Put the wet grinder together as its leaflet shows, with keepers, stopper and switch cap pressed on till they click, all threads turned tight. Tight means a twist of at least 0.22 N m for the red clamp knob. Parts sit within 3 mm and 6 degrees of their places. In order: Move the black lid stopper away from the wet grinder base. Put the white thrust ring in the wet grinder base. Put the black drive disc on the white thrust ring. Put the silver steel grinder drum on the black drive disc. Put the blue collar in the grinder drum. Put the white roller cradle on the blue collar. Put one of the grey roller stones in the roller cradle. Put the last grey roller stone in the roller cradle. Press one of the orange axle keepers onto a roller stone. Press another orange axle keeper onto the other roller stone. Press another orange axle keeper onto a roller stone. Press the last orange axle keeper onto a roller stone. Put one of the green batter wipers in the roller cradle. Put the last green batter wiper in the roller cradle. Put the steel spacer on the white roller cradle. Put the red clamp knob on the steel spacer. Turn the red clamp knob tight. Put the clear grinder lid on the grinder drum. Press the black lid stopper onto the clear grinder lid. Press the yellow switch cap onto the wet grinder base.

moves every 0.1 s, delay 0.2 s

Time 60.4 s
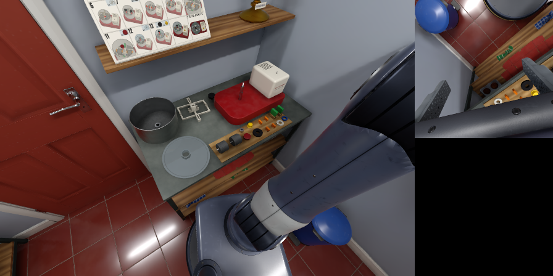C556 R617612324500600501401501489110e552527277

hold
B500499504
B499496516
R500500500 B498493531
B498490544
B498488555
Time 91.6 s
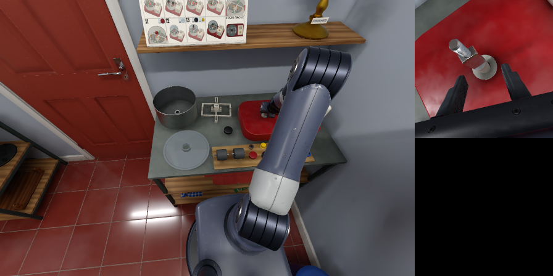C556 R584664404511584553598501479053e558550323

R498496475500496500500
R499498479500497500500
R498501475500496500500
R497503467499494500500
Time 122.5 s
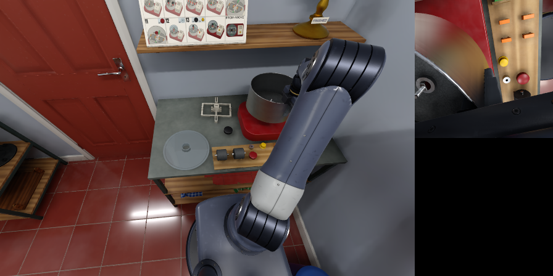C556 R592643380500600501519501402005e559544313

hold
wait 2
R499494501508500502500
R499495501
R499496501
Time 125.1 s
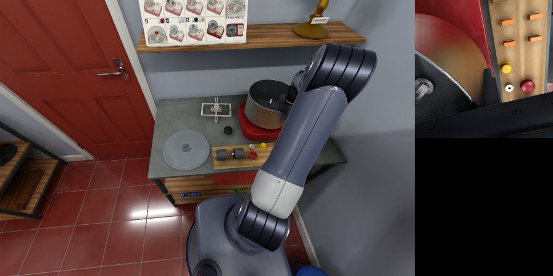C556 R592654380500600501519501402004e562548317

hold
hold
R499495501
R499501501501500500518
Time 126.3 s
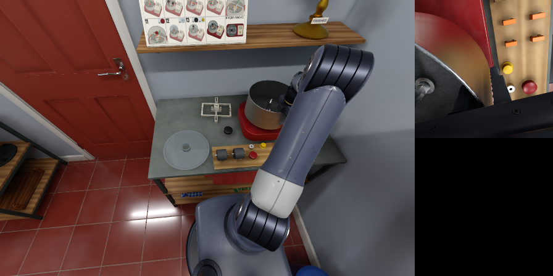C556 R592655381500600502519502402022e562548318

R500480499
R500474499
R500471499
R499472499
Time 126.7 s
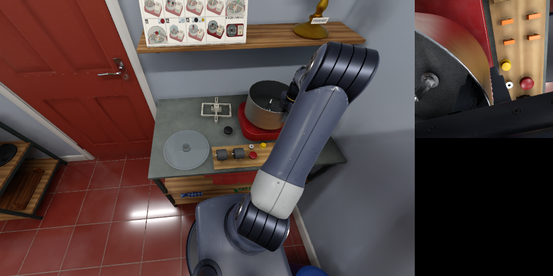C556 R593645381500600502519502402022e560545315

R500472499
R501474499500501500528
R506477497500505500500
R510481494500508500500
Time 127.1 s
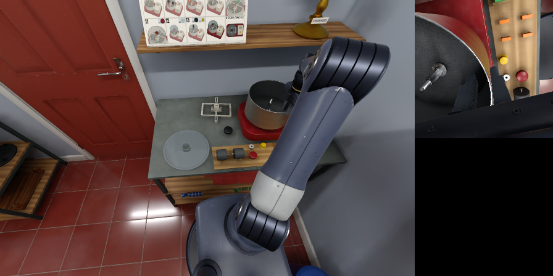C556 R593633381500600502517502402027e558542311

R512487493500509500500
R512491494500510500500
R517497491499514500500
R522501487499519501500
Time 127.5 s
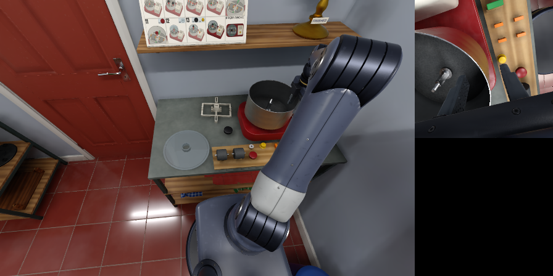C556 R598628378501600502502502400050e559540308

R521505488500518501500
R517508490500514500500
R515511490500514499500
R516515490500515500500
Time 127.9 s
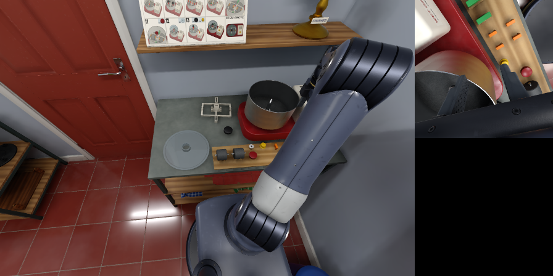C556 R606630374500600501479501402050e563541308

R520524487500521500500
R525533484500528500500
R526538482500531500500
R526541482499532500500
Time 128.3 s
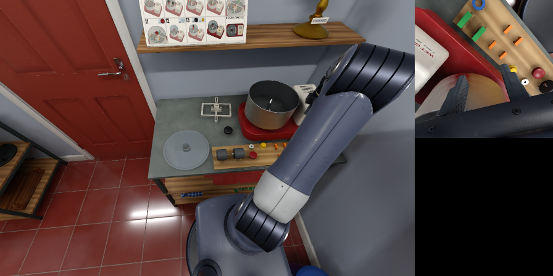C556 R617643368500600501444501417050e569544308

R523538484499530500500
R521536485500528500500
R521537485500528499500
R521539485499528499500
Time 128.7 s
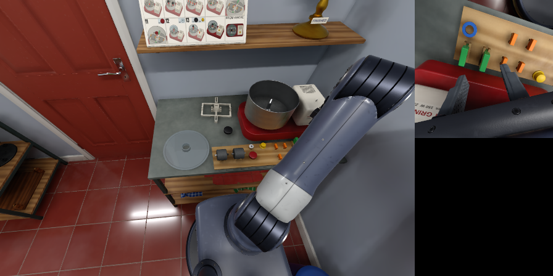C556 R626659361499600501416500446050e579552311

R520539486499527500500
R517535488500523500500
R511525492500516499500
R506515495500508499500
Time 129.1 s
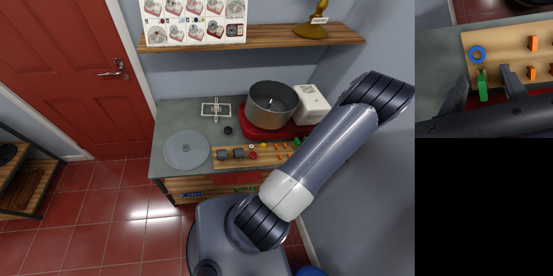C556 R635677355499600500401499486050e588561313

R502507497
R500501499
R499499500500500500500
hold
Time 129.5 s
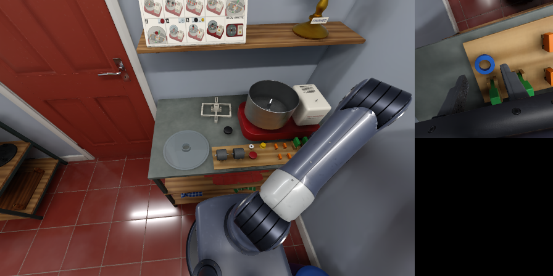C556 R637680355500600500400500491050e591564314

R499500500
R499505500
R499511499
R499517499
R499520500
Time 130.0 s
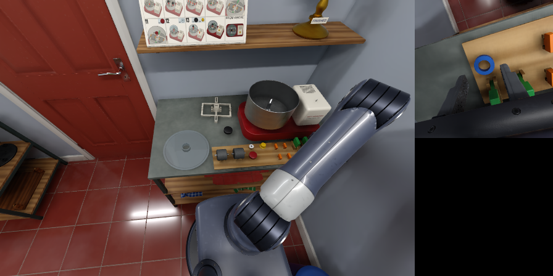C556 R636682355500600500400500491050e591566315

R499518500
R499512499
R499505499
hold
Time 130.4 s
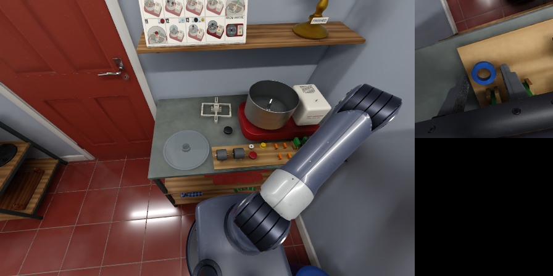C556 R636690355500600500400500491050e593570316

hold
R500499500500500500473
hold
hold
R499500499
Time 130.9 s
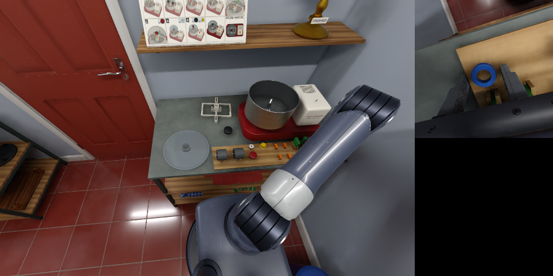C556 R636690355500600500400500491037e593571317

hold
hold
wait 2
R499493499
R499485500
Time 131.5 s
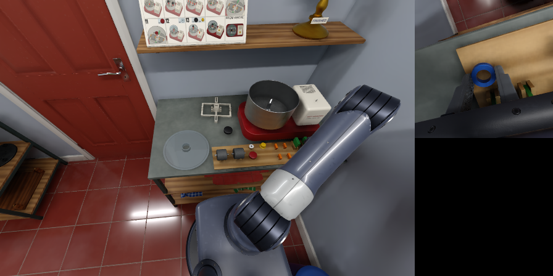C556 R636690355500600500400500491034e593570317

R499476502
R497470503
R494465506
R491463509
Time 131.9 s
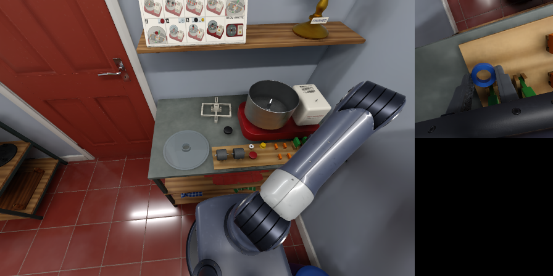C556 R635679356500600500400500491034e590565315

R488461512
R486461515
R484462517
R483464518
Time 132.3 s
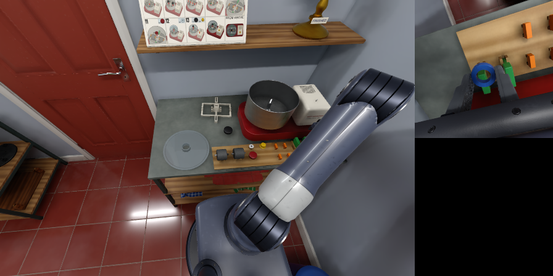C556 R630662362500600500400500491034e583556313

R484469516
R486474514
R484470518
R478465522
